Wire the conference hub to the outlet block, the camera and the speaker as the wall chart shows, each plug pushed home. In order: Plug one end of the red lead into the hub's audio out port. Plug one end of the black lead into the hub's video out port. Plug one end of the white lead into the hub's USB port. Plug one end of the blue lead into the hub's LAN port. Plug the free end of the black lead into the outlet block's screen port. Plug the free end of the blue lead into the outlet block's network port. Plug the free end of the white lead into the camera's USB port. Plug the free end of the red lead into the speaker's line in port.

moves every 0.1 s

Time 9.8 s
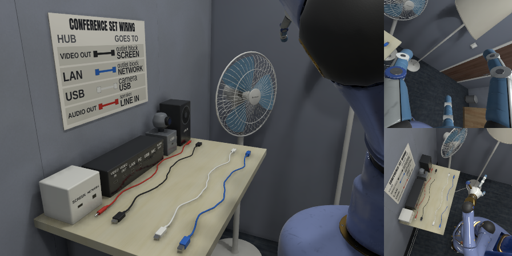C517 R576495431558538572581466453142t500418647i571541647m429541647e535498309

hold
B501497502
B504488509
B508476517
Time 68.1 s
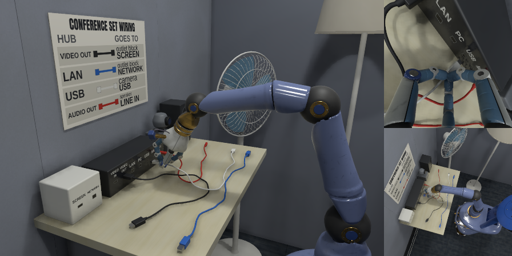C517 R475601472452584525509477597001t500491633i505503630m492506634e580541426

R495499502497499501500
R494499502497500501500
R494499501
R494500502
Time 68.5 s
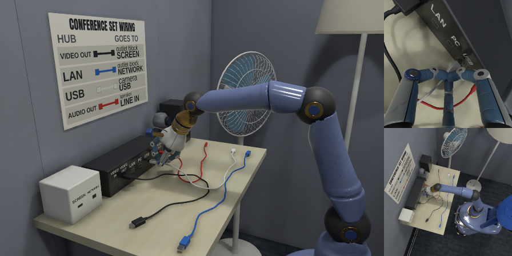C517 R473601472451585522509480598001t500491633i505503630m492506634e578542427

R494500502
R496500502
R497500502
Rt500507495i495497496m509493492
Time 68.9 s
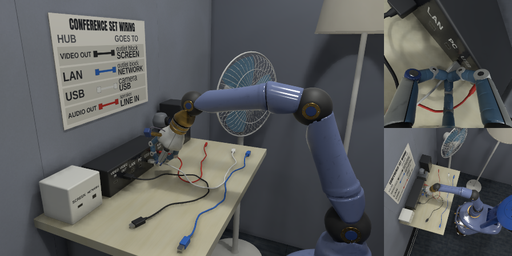C517 R471601473451585522509480598001t500491633i505503630m492506634e576543427

R498500501t500508495i494496496m510493492
Rt500509494i493496495m511492491
hold
hold
R496500502
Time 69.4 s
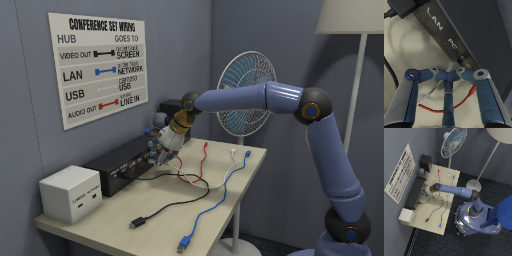C517 R471601473451585522509480598001t500491633i505503630m492506634e576543428

R493500503
R492501504
R492501504
hold
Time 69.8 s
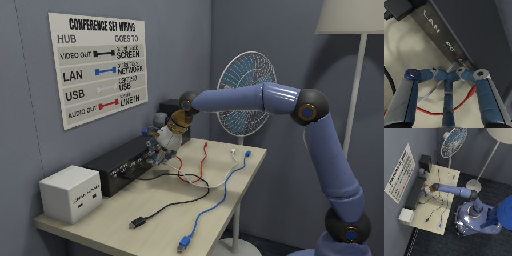C517 R470601474452585522509480598001t500491633i505503630m492506634e575544428

R496500501
R500500500
R503500499
hold
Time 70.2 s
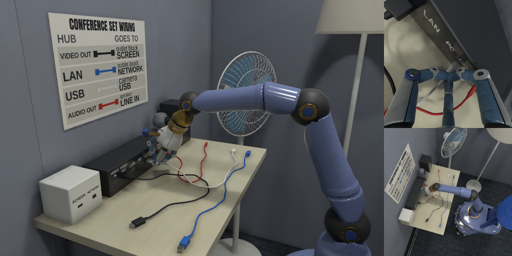C517 R470601474451584522509480598001t500491633i505503630m492506634e575543428

R502500499t500506496i496497497m508493493
Rt500507495i494497496m509493492
Rt500508494i494496495m510492491
Ri493496495
Rt500505496i497498497m507494493
Rt500498498i503502500m500498497
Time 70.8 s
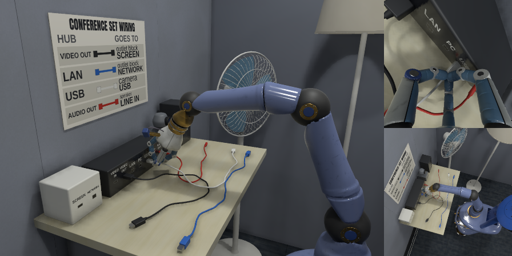C517 R470601474451584522509480598001t500491633i505503630m492506634e576543428

R503499499t500494500i508504502m495501499
R504498498t500493500i508504502m494501499
Rt500494500m494502500
Rt500498500m497501500
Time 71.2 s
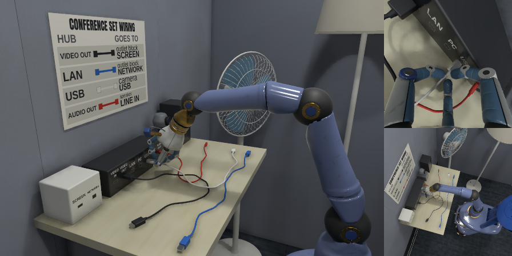C517 R471601473451584522509480598015t500484633i513507632m487507632e577543427

hold
hold
R502499499500499501500
R504497499501499502500
R507494497503498503500
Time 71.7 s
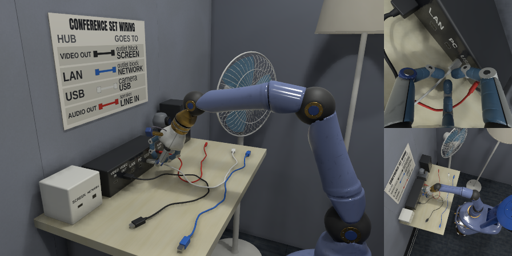C517 R472600473449583522509479597016t500484633i514507632m486508632e578542427

R509491496504497505500t500498500i502502500m498502500
R513486494506496508500t500497500i503502500m497502500
R516483494508496509500
R519482495509497510500
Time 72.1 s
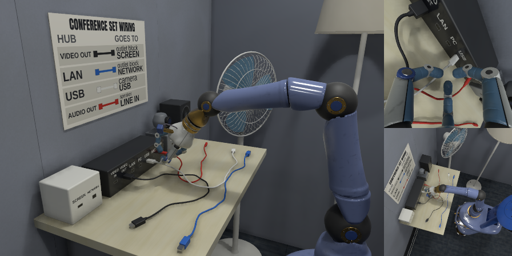C517 R478594470439574527506470595022t500481633i516509632m484509632e589539423

R520484499509500510500
R524489503508505508500
R527493507507509507500
R530497511505514506500
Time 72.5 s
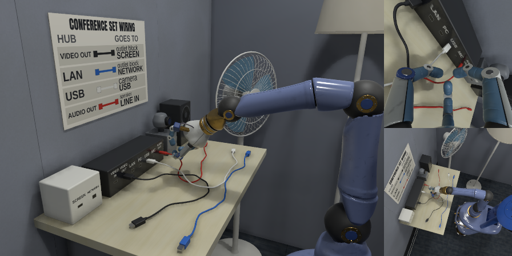C517 R488589473433562541519461590023t500481633i517509632m483510632e604537419

R533499515504517505500
R536500517503519503500
R537500518502520502500
R536499517501521501500
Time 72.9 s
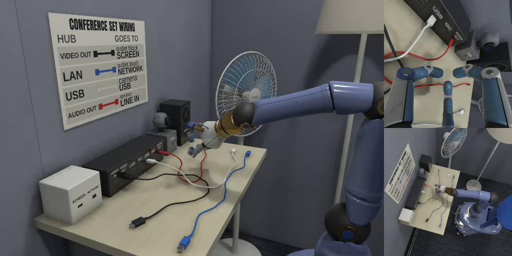C517 R504589480444558559544459580023t500481633i517509632m483510632e612537414

R536499518500521500500
R536500518499521499500
R535499518498521498500
R535500518496520497500
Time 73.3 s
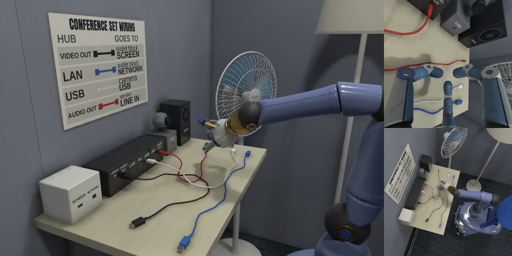C517 R519589488464559572565460565023t500481633i517509632m483510632e615538410

R534500518494520496500
R533500517492519497500
R532502517491519497500
R531505517490518497500
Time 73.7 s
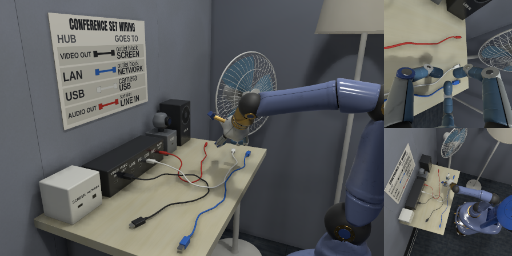C517 R534590495486568572579464550023t500481633i517509632m483510632e614537411

R530508516489517497500
R530512516489517498500
R530516516489517499500
R526517514491515500500
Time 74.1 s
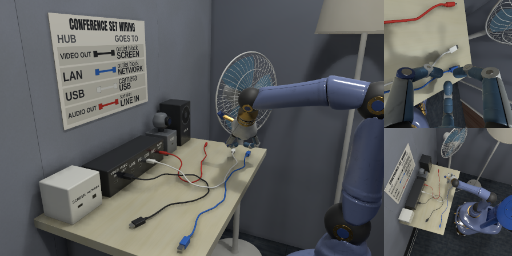C517 R547596501503579561589470535023t500481633i517509632m483510632e610537414

R522516512493512500500
R516513508495509500500
R510508505497506500500
R505504502
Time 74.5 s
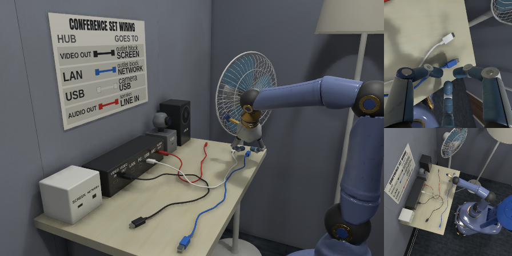C517 R553600504509583555592472526023t500481633i517509632m483510632e608537416

hold
hold
hold
R500505505
R500511510
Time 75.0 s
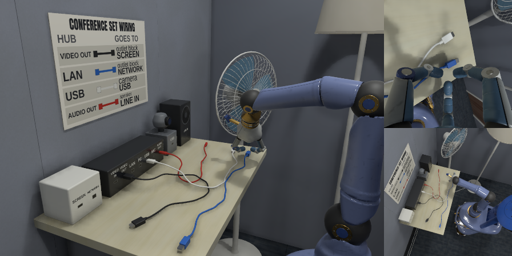C517 R554601505510583555592472526023t500481633i517509632m483510632e607537417

R500515512
R500516512
R500515509
R500513504
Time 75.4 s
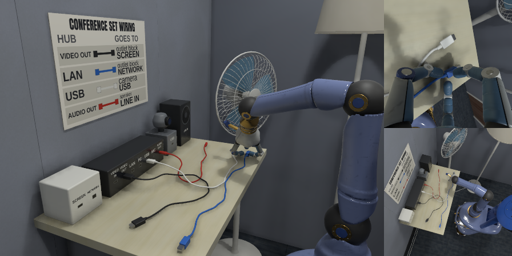C517 R553608510510583555592472526023t500481633i517509632m483510632e604537420

R501509501500500500500
R500506500
hold
hold
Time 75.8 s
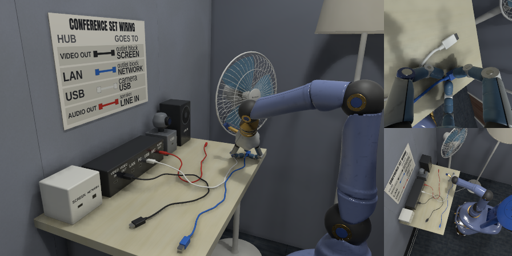C517 R553610510509583555593473526022t500482632i517509632m484511632e603537420

Rt500498501
Rm499498501
Rt500502501i498499500m501498501
R501503501t500504501i496498500m503497500
Rm504497500
Rt500504500i496498500m504496500
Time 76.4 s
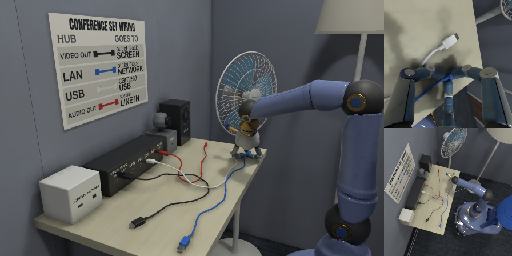C517 R553610510509583555593473526016t500486632i515508632m486509632e603537420

Rt500504500i500501500m499499500
Rt500504500
Rt500504500i499501500
Rt500504500i500501500
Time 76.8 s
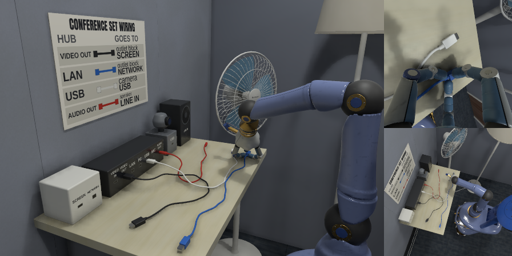C517 R553610510510583555592472526013t500490633i515508632m487509632e603537420

Rt500504500
R501499500t500501499i498499499m501498499
R501495500t500502498i494497498m504496498
R500490501t500502498m505496498
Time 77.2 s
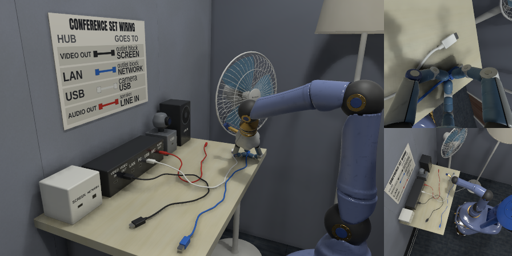C517 R554609510510583555592472526010t500492632i514508631m487507631e604537420

R500487500t500501499i497499499m503498499
R500485500
R500484500
R500490500t500502499
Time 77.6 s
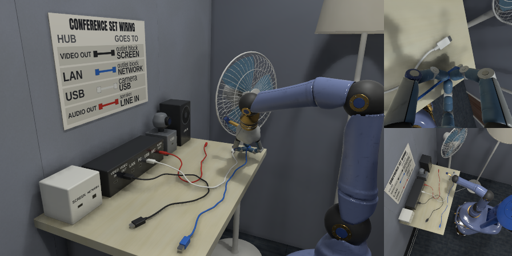C517 R554603510510583555592472526007t500492632i510506630m488507632e605537419

R500496500
hold
hold
R498496500500498500500i500499500
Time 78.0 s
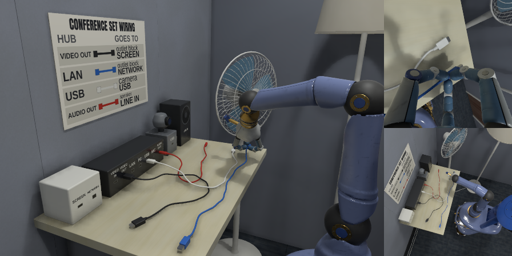C517 R554602510510583555592472526007t500492632i511506630m488507632e605537419

R496491500500495500500t500503498i499499499m504498498
R492483499501491500500i498499499
R487476499502487500500
R483472498503483500500m504497498
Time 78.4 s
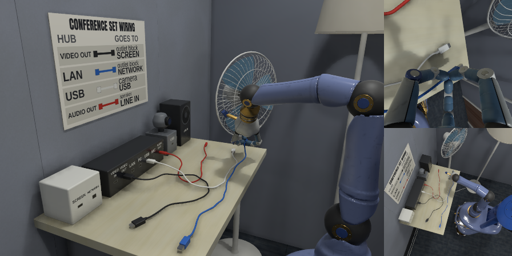C517 R550595510503582557588471537006t500493632i510506630m488508632e606537418

R482472497504481500500t500503498i499499500m505496497
R480473496505481500500t500504497i498499499m506496496
R479475496506482500500t500505497i497498499m507495496
R478478495507482501500
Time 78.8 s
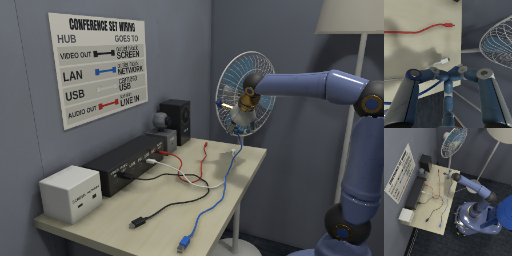C517 R541584508487578561575467557005t500493632i508505629m488508632e609537416

R478481494508482503500
R477484493508482503500
R476486492508482503500t500506496i498498499m507495495
R476487490508482504500t500507496i497498498m508494494
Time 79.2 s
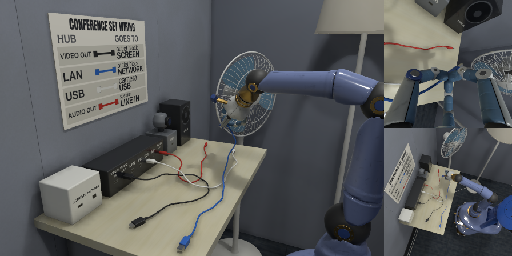C517 R530577505468570564559462571004t500493633i507504629m489508633e613537414

R475489488507482504500t500508495i496497497m509494493
R473491485506481504500t500508494i495497496m510493492
R472493483505480503500t500508494
R473495480503480502500
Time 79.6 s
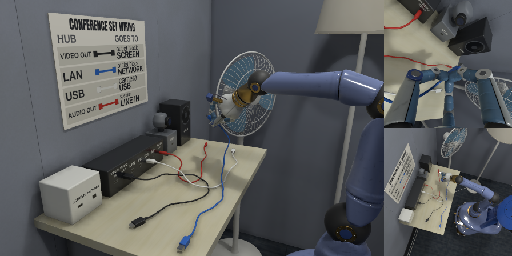C517 R518572499448562558540457581003t500494633i507505629m490508632e616537413

R473498477502481502500
R473499471501480501500
R474500466500480500500
R475502460500481499500
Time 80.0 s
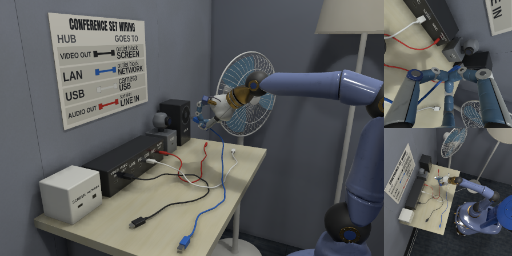C517 R507571487433560543516456588003t500494633i507505629m490508632e617538416

R476505456500482498500
R475509454498486497500
R472514455497489495500
R470520458497493493500
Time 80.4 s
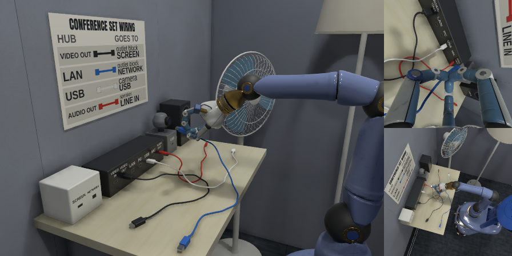C517 R495575468428564527495457590003t500494633i507505629m490508632e614537417

R468525462497497491500t500506496i497498499m507494495
R465530468496499490500
R464533475496499489500
R464534482496499490500
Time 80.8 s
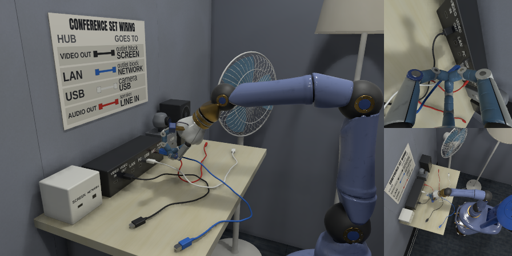C517 R481588454438575522487463592003t500494633i507505630m490508633e599537419

R465533489497500492500
R471527496498500494500t500507495m508493494
R477520500i496497497
R486511502499500499500t500508494i495496496m509492492
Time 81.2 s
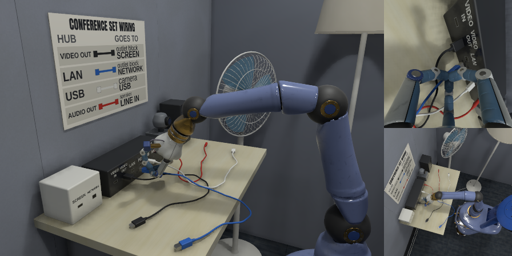C517 R469600451446582519483468593003t500494633i507505630m490508633e582540422

R492505502t500507495i497497498m507494494
hold
hold
hold
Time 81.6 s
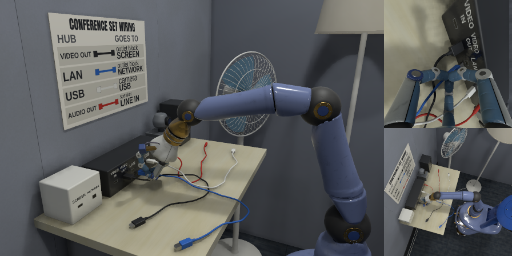C517 R466601451446582518483468593003t500494633i507505630m490508633e579541422

hold
R499500502499501501500
R497500503498503503500
R496500503498504503500
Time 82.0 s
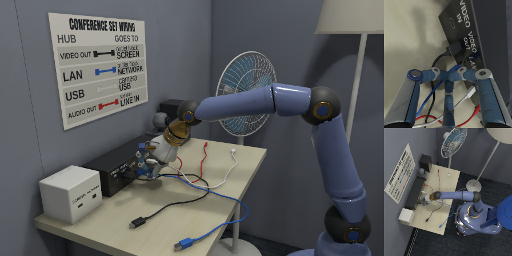C517 R466601452444581518487470594003t500494633i507505630m490508633e579541423

R496500502498503503500
R496500502499502502500
R495500503
R494500503
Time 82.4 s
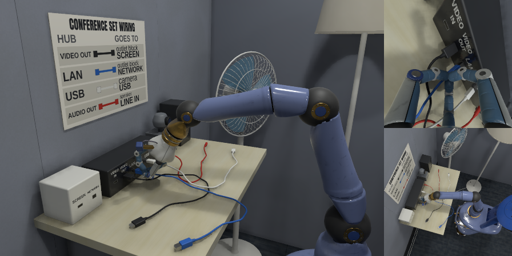C517 R464601453443580519490470595003t500494633i507505630m490508633e578542423

R493500503
R492500503
R491500504i496497497m508493494
R492500504t500508494i495497497m509493493
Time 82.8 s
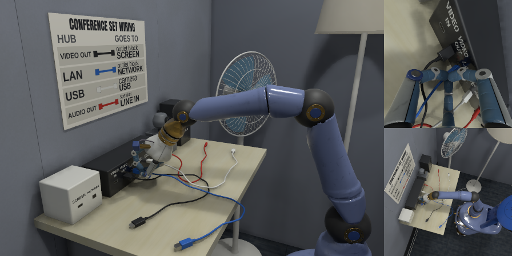C517 R461601454443580519490471595003t500493633i507504630m490507633e575543423

R491501505t500509493i494496496m511493492
hold
R496500503m511493492
R500500501
